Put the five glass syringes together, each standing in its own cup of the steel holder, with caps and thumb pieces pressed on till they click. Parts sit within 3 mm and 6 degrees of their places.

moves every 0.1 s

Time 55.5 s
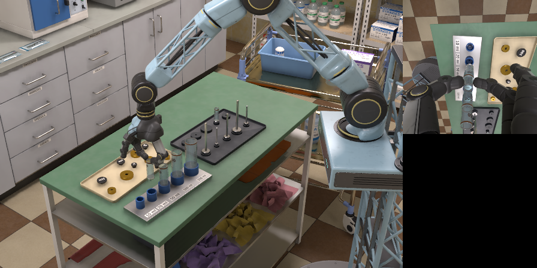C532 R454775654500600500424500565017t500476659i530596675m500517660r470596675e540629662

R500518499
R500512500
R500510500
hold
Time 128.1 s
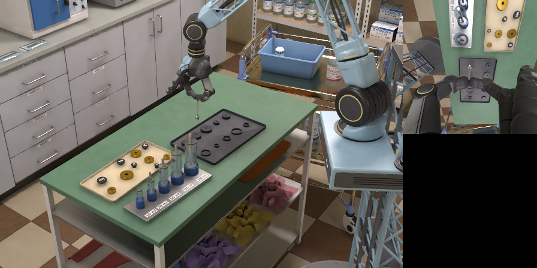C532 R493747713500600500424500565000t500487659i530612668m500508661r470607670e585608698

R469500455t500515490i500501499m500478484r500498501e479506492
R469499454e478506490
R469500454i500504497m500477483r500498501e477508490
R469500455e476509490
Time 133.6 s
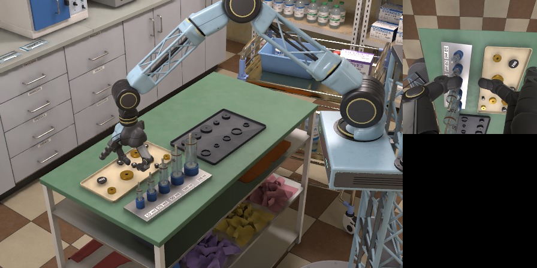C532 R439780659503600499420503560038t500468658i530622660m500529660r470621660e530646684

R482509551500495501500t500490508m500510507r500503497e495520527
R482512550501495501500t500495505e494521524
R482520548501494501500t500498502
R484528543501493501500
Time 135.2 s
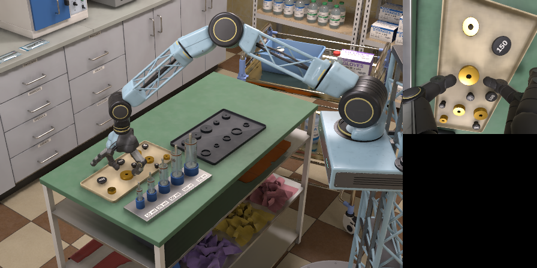C532 R427810692500600500410500544056t500459664i530624657m500539667r470624657e520675702

R501514500
R501507500
R500502500
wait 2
Rt500503495m500497495
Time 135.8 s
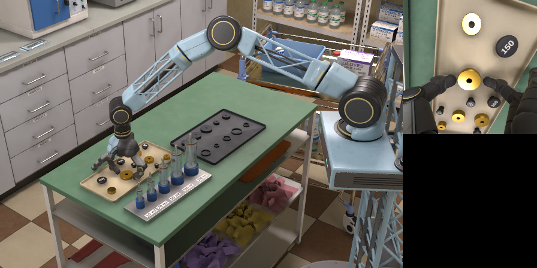C532 R427815692500600500410500544056t500459664i530624657m500539667r470624657e519677701

Rt500505494m500495493
hold
Rm500496497
Rm500496499
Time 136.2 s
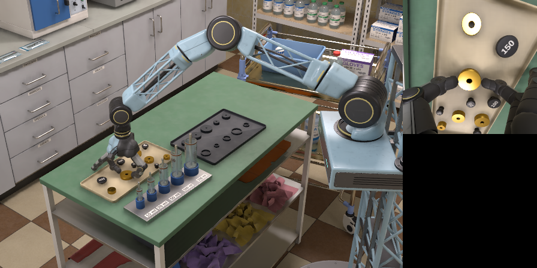C532 R427815692500600500410500544046t500464658i530624657m500534660r470624657e519677701

Rt500501500m500495500
Rt500502500m500495500
Rt500499501m500495500
Rt500501501i500499501m500497499r500499501
Rt500504500i500494505m500493497r500497503
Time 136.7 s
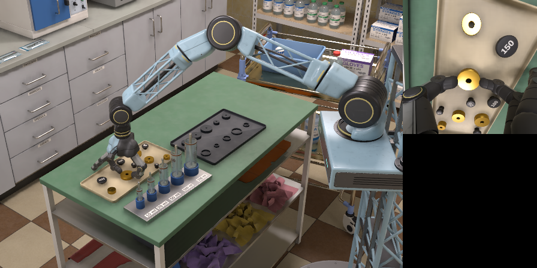C532 R427815692500600500410500544043t500464658i530624658m500529660r470624657e519677701

Rt500507498i500493506m500490495r500493505
Rt500507498i500492506r500492506
Rt500508497i500492506r500492506
R500500500i500492506r500492505
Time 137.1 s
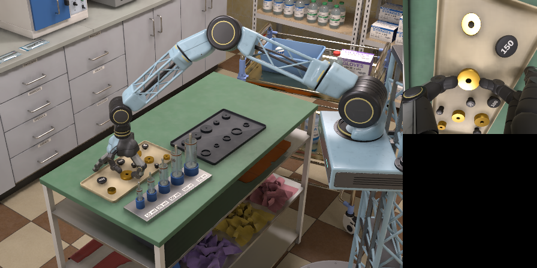C532 R427815692500600500410500544042t500464659i530617663m500529660r470615664e519677701

R500499500r500492505
R501498500i500492505r500492505
R501489500i500492505
R502473500i500492505r500495503
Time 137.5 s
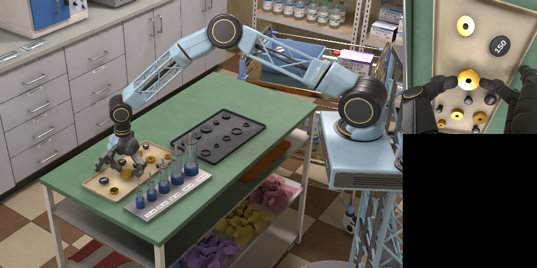C532 R427813692500600500410500544042t500464659i530611667m500529660r470607669e520675701

R507459500i500492505m500490496r500495503
R516452501i500492505r500495503e520462505
R526453503i500492505r500495503e526457508
R536459504t500508496i500491504r500495503e531454508
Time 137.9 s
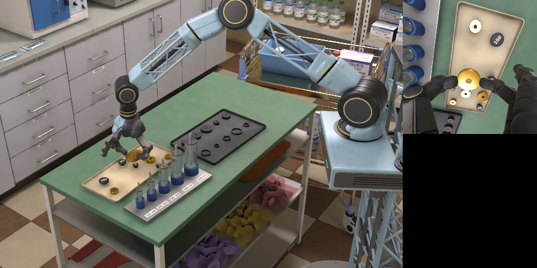C532 R433795693499600500410499544042t500464659i530602673m500529660r470602672e528659703

R543465505e533455507
R547468505r500495503e535457506
R547468505e537458505
R548469505e538460503
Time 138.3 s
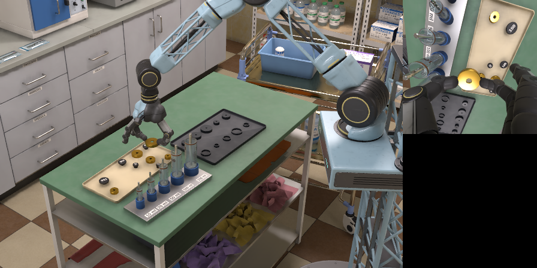C532 R455778695499600500410499544042t500464658i530595676m500530660r470596676e544640705

R547469505e539463501
R547470505e541465499
R547469505e542466497
R548469505e543467495
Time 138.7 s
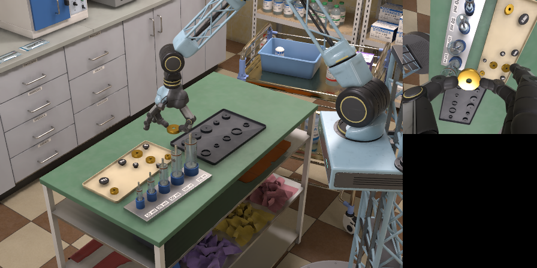C532 R475765697499600500410499544042t500464658i530595676m500530660r470595676e562623704

R546473505e541470493
R542481505e535477493
R530493504e522487496
R514505502e505498501
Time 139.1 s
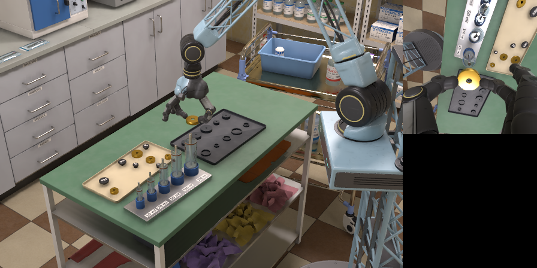C532 R491759699499600500410499544042t500464658i530595676m500530660r470595676e577613701

R503510500
hold
hold
hold
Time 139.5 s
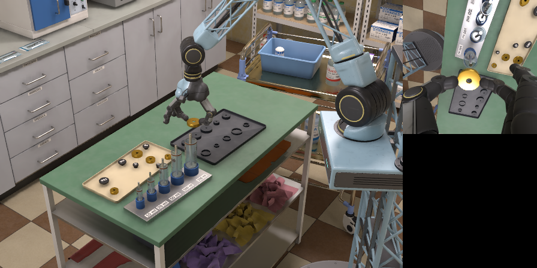C532 R491761699500600500410500544042t500464658i530595676m500530660r470595676e576613702

hold
R495509493
R492517486
R491519486
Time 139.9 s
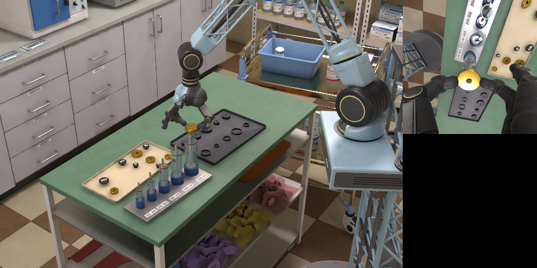C532 R489766695500600500410500544042t500464658i530595676m500530660r470595676e573615702

R494516491
R498512496
R499509499
R500507500
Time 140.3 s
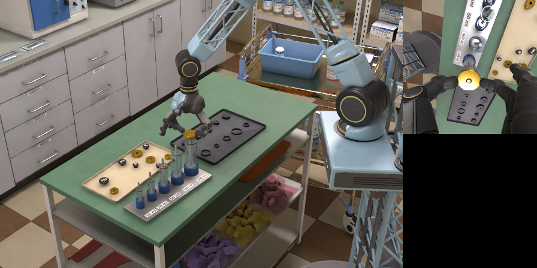C532 R488771693500600500410500544042t500464658i530595676m500530660r470595676e568618702

R500507500
hold
R500504500
hold
hold
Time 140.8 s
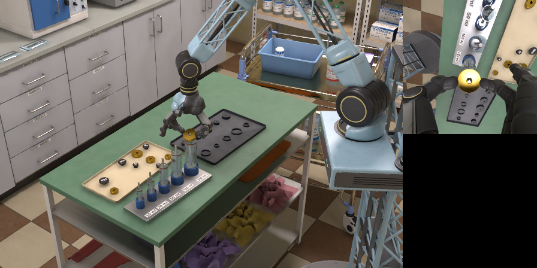C532 R488771693500600500410500544042t500464657i530595676m500530660r470595676e567619702

R500494500
R501485500
R502479503e514491500
R504479507e515492501
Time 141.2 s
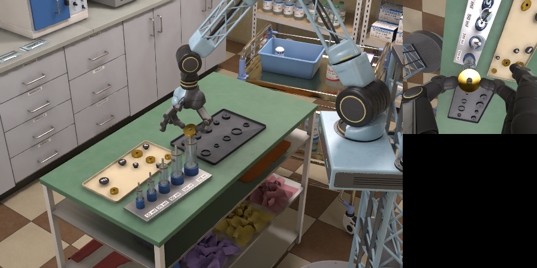C532 R488765694500600500410500544042t500465657i530595676m500530660r470595676e571616701

R506484512e515493502
R508489513
R506494509
R502498504
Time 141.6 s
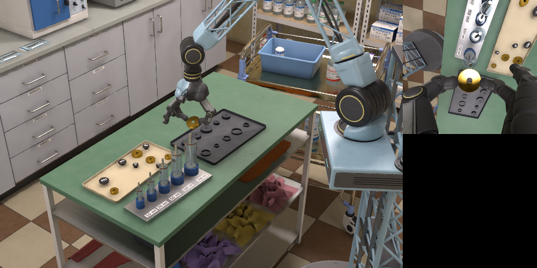C532 R491761699500600500410500544042t500465657i530595676m500530660r470595676e576614702

hold
hold
R496508493
R492516486
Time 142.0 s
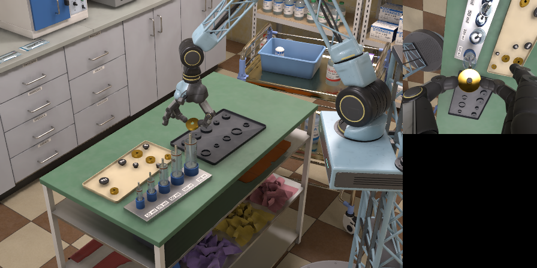C532 R490763697500600500410500544042t500465657i530595676m500530660r470595676e575614702

R491520486
R494517491
R498512496
R500508498
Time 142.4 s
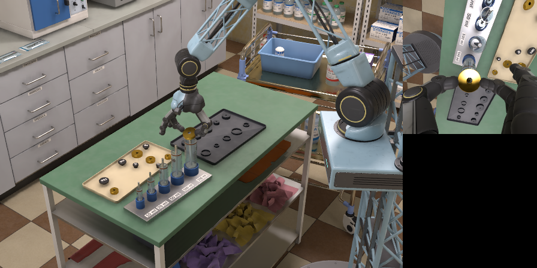C532 R487770693500600500410500544042t500465657i530595676m500530660r470595676e568618702

R500507499
R500507500
hold
hold
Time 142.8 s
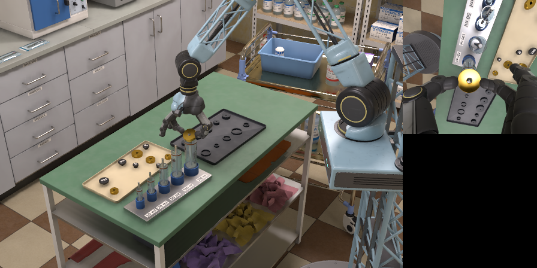C532 R487771693500600500410500544042t500465657i530595676m500530660r470595676e567619702

R500494500
R501484501
R503479504
R505480507e515491501
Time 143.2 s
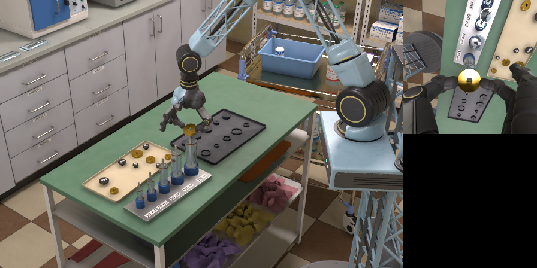C532 R488765694500600500410500544042t500465657i530595676m500530660r470595676e571616701

R507485512e515493504
R508489515
R506494510
hold
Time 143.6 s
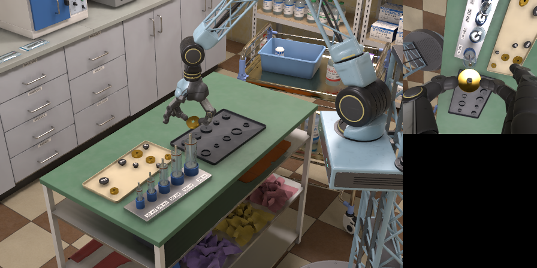C532 R491761699500600500410500544042t500465657i530595676m500530660r470595676e576614702

hold
hold
R500502498495500502500
R499505496490500505500
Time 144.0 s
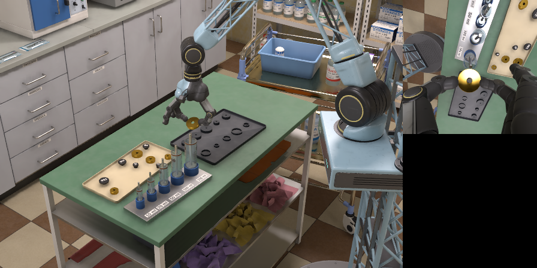C532 R491762698499600497410500544042t500465657i530595676m500530660r470595676e577614704

R498507497487500506500
R497507496485500507500
R496507495484500508500
R497507496484500508500
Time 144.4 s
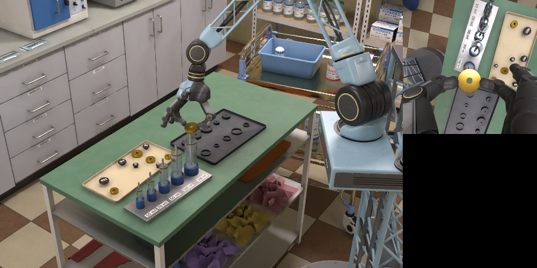C532 R489765696489597477410500543042t500465657i530595676m500530660r470595676e582619718

R498506497486501507500
R498505497489501505500
R498502497493500503500
R499501499
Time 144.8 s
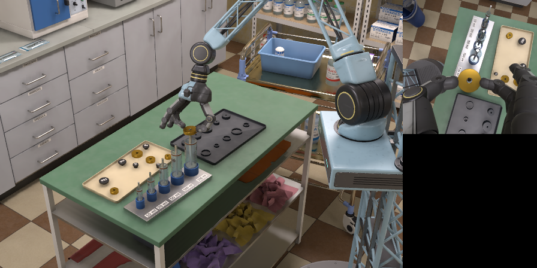C532 R488766694482591462410500544042t500465657i530595676m500530660r470595676e586627731

R500500500
hold
R500501500
R500507500e498505506
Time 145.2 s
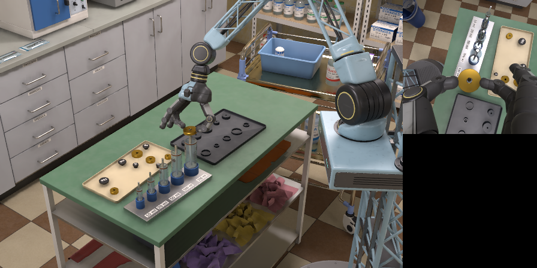C532 R488767694482591462410500544042t500465657i530595676m500530660r470595676e587627732

R500513500
R500516500
R500515499
R501515499
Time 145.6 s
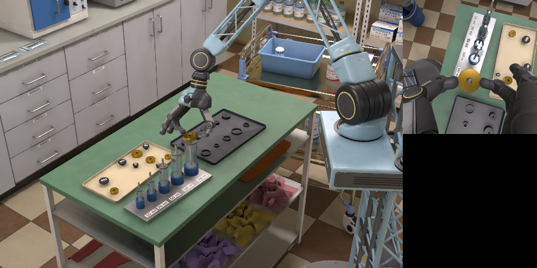C532 R488773694482591462410500544042t500465657i530595676m500530660r470595676e584631735

R501514500501500500500
R500509500504500499500
R500504499508500497500
R500500497512500494500e480482463
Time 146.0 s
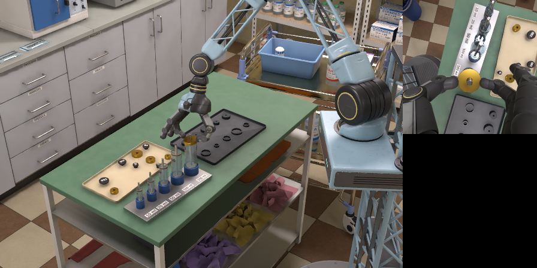C532 R488777694485594469410500544042t500465657i530595676m500530660r470595676e579630731

R499499497515500492500e477482458
R499499498517500492500e477485459
R499500498518500492500e477489463
R499500499516500493500
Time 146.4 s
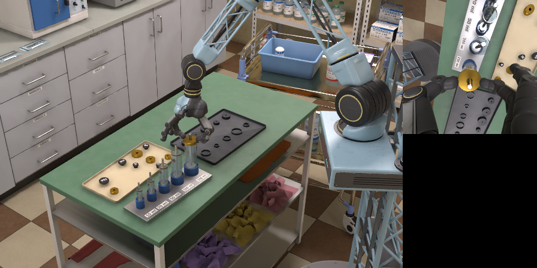C532 R488777693495599489410500544042t500465657i530595676m500530660r470595676e570624715

R499499500512500495500
R499499499507500497500
hold
R500500501
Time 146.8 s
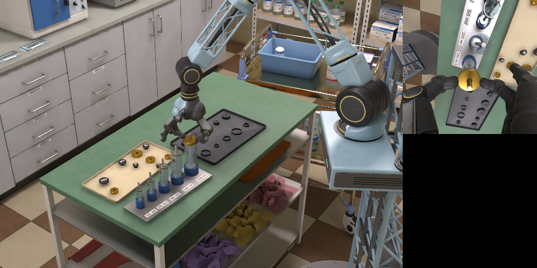C532 R488777694500600500410500544042t500465657i530595676m500530660r470595676e565622707

hold
Rt500508498i500499501m500487496r500499500
R500505500
R500511500
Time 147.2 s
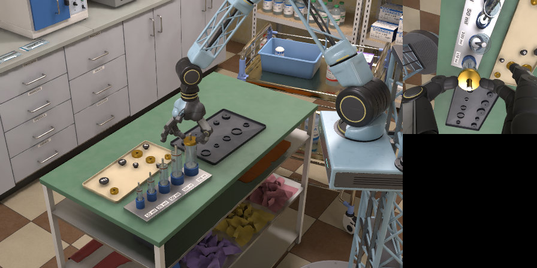C532 R488778694500600500410500544042t500465658i530595676m500529660r470594676e564623707

R500514500
R500517500
R501517500
hold
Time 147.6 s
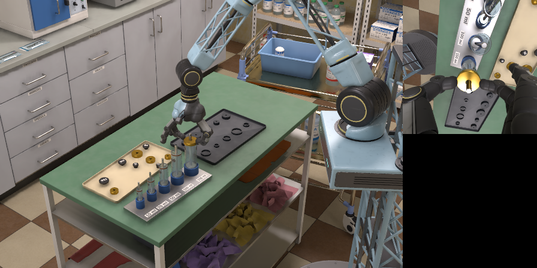C532 R488779694499600500410499544043t500463657i530594677m500529655r470594676e563623707

hold
hold
R501506500e498504504
R501499500e502500503
R501493500t500509498i500501500m500490500e505497501
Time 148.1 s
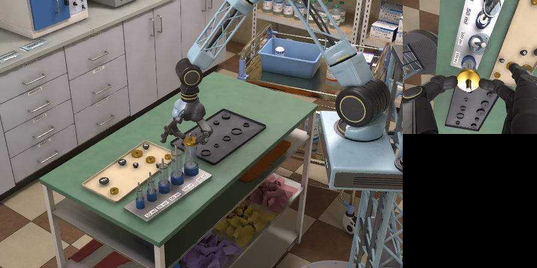C532 R488778694499600500410499544041t500464658i530594677m500528659r470594676e564623707

R501489499t500506498i500504498m500494500r500504499
R501490499t500504498i500509495r500509496
Ri500511494r500511494
Ri500511494r500510494
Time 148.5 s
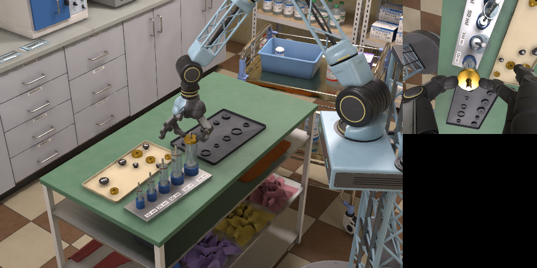C532 R488776693500600500410500544040t500464658i530604672m500528660r470603672e566622707

R499499501
Rt500505498i500502499m500492496r500502499
hold
R500500500t500504499i500498501m500494497r500499501
R500504500t500501499i500499500m500498499
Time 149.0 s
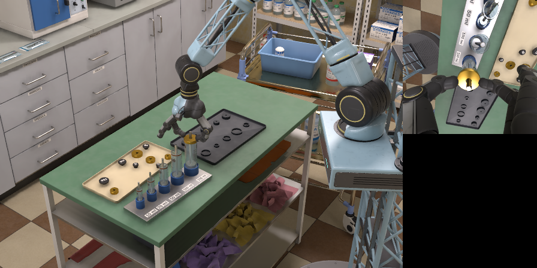C532 R488776694500600500410500544040t500465658i530607670m500528660r470607670e566622707

R500508500t500500501i500501500m500501500r500500499
R500506500t500499501
Rt500498503m500502500r500501499
Rt500498504m500502500
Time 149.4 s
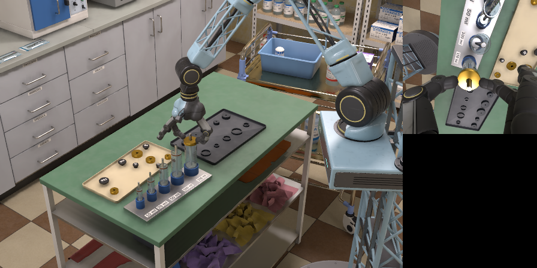C532 R488778694500600500410500544041t500464659i530609669m500529660r470607669e565623707

Rt500497506m500504500
R500498500t500494509i500505496m500511505r500506497
R501497500i500510492m500515510r500511493
R500496500t500496504i500512491m500514510r500512491
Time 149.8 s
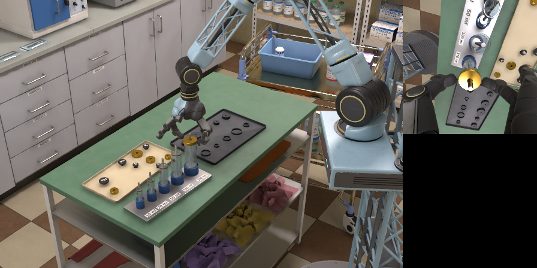C532 R488777694500600500410500544057t500458668i530612667m500538665r470613666e565622707

R500497500t500496501i500511492m500504504r500510492
R500498500t500499498i500507494m500497500r500507495
Rt500502496i500504497r500504497
Rm500497499r500502499
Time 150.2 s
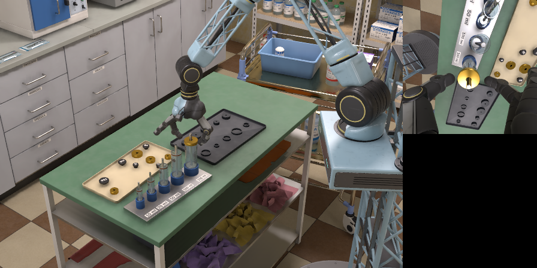C532 R488776694500600500410500544063t500456669i530623658m500541669r470624658e566622707

hold
R500497500t500503496m500498498r500501499
R500483500500502500500t500505493m500495492
R498470502500506500500
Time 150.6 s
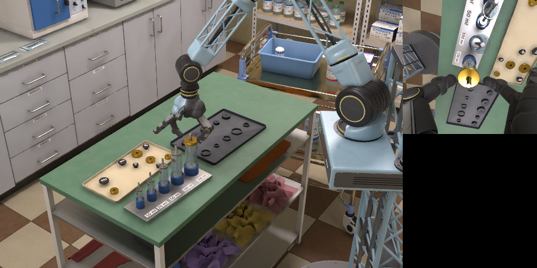C532 R488774694500600500411500545055t500460664i530624657m500538666r470624657e567620706

R487472508500514500500m500497494
R474485515500521500500t500501498e493505500
R465505521500522499500t500500501m500498499
R462519525500520500500t500500504i500498502m500495498r500497503
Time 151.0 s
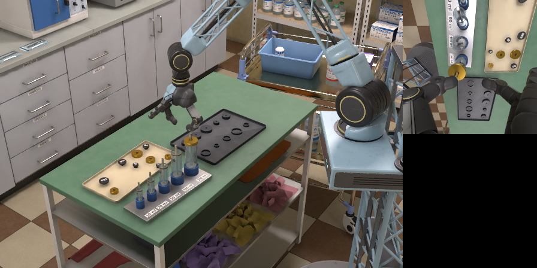C532 R481766698500600500423500564048t500463658i530624657m500535660r470625657e565621705

R461525524500519500500t500499500i500500499m500500499r500500501
R461526524500518500500t500500498m500501500
R461526524501518501500r500501499
R461526524501518501500i500503497e470533507
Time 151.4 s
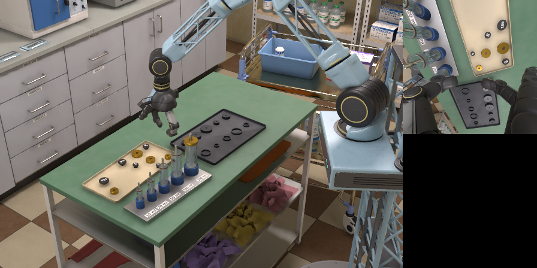C532 R462778710501600499447501585048t500463658i530620661m500534659r470624658e551635708

R461525524501518501500i500503497e471536507
R461526525501518501500i500503497e471537505
R461526524501518501500
R462528522501519501500i500503497
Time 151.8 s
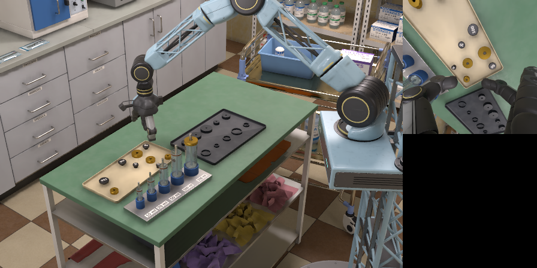C532 R445789721501600499472501596048t500463658i530618663m500534660r470623658e538652711

R468534520501520501500i500503497r500502498
R474539516501519502500i500503497
R484538510501516502500
R493532504501513501500i500505496
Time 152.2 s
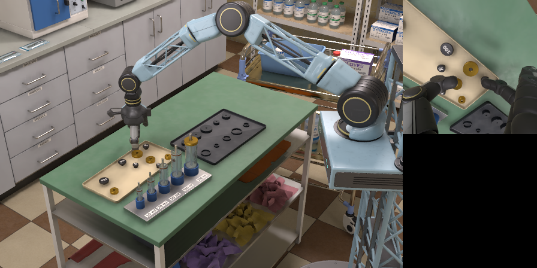C532 R434804728501600499500501600048t500463658i530616665m500534660r470623659e527669710

R498518501501507501500
hold
R501500500i500505496
Ri500505496
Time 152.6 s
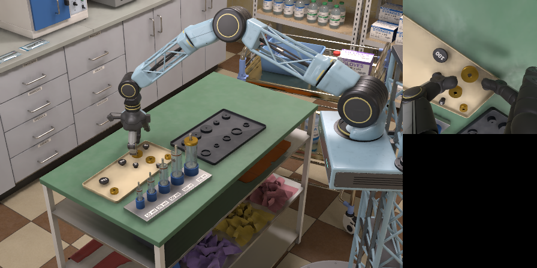C532 R434809728500600500506500600048t500463658i530621660m500534660r470623659e525672710

R500502500
R501507501
R501513501i500502498
R501516501e498511505
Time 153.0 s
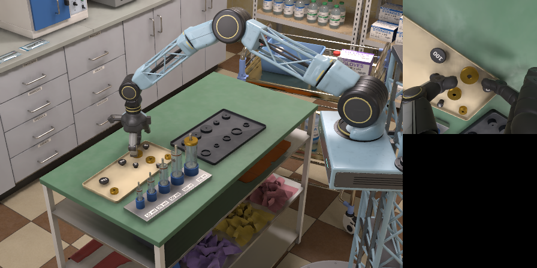C532 R434812728500600500506500600048t500463658i530623659m500534660r470623659e525673710

R500513500
R501507500
Ri500503497
hold
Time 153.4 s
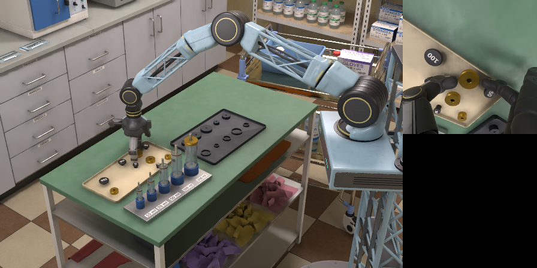C532 R434815728500600500506500600048t500463658i530623659m500534660r470623659e524676711

R500500500
Rt500502500i500502498m500499500r500502498
Rt500505500m500496500
hold
Rm500496501
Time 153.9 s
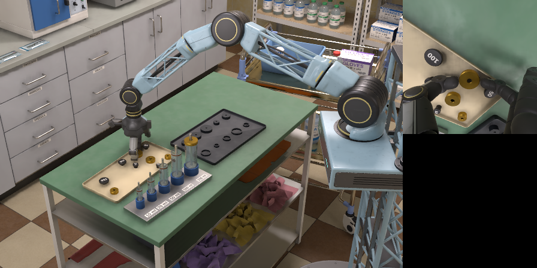C532 R434815728500600500506500600044t500465658i530622660m500532660r470622659e524676711

Rt500504500m500496501
Rt500505500m500495500
Rt500505500m500495500
Rt500501499m500497498r500502498
Rt500503498i500499500m500492497r500499500
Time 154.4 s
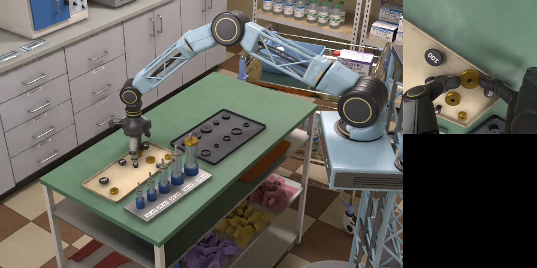C532 R434815728500600500506500600037t500469659i530622660m500529661r470622660e524676711

Rt500506497i500495504m500488495r500495504
R500500500i500493506r500493506
R500499500t500508497i500494504r500494505
Ri500495503r500495503
